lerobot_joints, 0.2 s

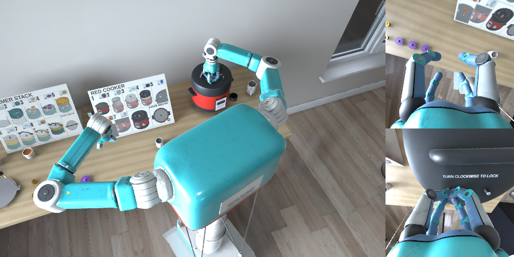R joints 59 57 -50 82 -101 95 -3, 521 -354 256, 0 1 -100, -81 -59 0, 6, tips 0 -7 122, 8 0 122, 0 13 123, -12 0 122. L joints 50 70 -39 128 -114 91 18, 442 299 321, 42 1 -91, 65 -70 29, 48, tips 0 31 123, 30 0 123, 0 -31 123, -31 0 123. Torso joints 574. Base. Camera -376 372 1356, 49 -33 -80, -57 -82 -1
{"right_j1.pos": 59.5, "right_j2.pos": 57.2, "right_j3.pos": -49.7, "right_j4.pos": 81.9, "right_j5.pos": -101.1, "right_j6.pos": 95.2, "right_j7.pos": -3.5, "right_grip.pos": 5, "right_thumb_x.pos": 0.0, "right_thumb_y.pos": -7.3, "right_thumb_z.pos": 122.0, "right_index_x.pos": 7.6, "right_index_y.pos": 0.0, "right_index_z.pos": 121.8, "right_middle_x.pos": 0.0, "right_middle_y.pos": 12.5, "right_middle_z.pos": 122.7, "right_ring_x.pos": -12.1, "right_ring_y.pos": 0.0, "right_ring_z.pos": 122.5, "left_j1.pos": 50.0, "left_j2.pos": 69.6, "left_j3.pos": -39.4, "left_j4.pos": 127.6, "left_j5.pos": -114.1, "left_j6.pos": 90.9, "left_j7.pos": 18.5, "left_grip.pos": 38, "left_thumb_x.pos": 0.0, "left_thumb_y.pos": 30.8, "left_thumb_z.pos": 123.1, "left_index_x.pos": 30.3, "left_index_y.pos": 0.0, "left_index_z.pos": 123.0, "left_middle_x.pos": 0.0, "left_middle_y.pos": -30.6, "left_middle_z.pos": 123.3, "left_ring_x.pos": -30.8, "left_ring_y.pos": 0.0, "left_ring_z.pos": 122.9, "t1.pos": 574.3, "forward.pos": 0.0, "left.pos": 0.0, "turn_left.pos": 0.0}

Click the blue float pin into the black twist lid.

{"right_j1.pos": 59.4, "right_j2.pos": 57.5, "right_j3.pos": -49.7, "right_j4.pos": 82.3, "right_j5.pos": -101.1, "right_j6.pos": 94.9, "right_j7.pos": -3.4, "right_grip.pos": 0, "right_thumb_x.pos": 0.0, "right_thumb_y.pos": 15.3, "right_thumb_z.pos": 105.3, "right_index_x.pos": -23.0, "right_index_y.pos": 0.0, "right_index_z.pos": 96.0, "right_middle_x.pos": 0.0, "right_middle_y.pos": -21.7, "right_middle_z.pos": 96.5, "right_ring_x.pos": 22.1, "right_ring_y.pos": 0.0, "right_ring_z.pos": 96.4, "left_j1.pos": 50.1, "left_j2.pos": 69.5, "left_j3.pos": -39.3, "left_j4.pos": 127.5, "left_j5.pos": -114.0, "left_j6.pos": 91.0, "left_j7.pos": 18.5, "left_grip.pos": 38, "left_thumb_x.pos": 0.0, "left_thumb_y.pos": 30.9, "left_thumb_z.pos": 123.0, "left_index_x.pos": 30.4, "left_index_y.pos": 0.0, "left_index_z.pos": 122.9, "left_middle_x.pos": 0.0, "left_middle_y.pos": -30.3, "left_middle_z.pos": 122.9, "left_ring_x.pos": -31.7, "left_ring_y.pos": 0.0, "left_ring_z.pos": 123.5, "t1.pos": 573.8, "forward.pos": -0.1, "left.pos": 0.0, "turn_left.pos": 0.0}
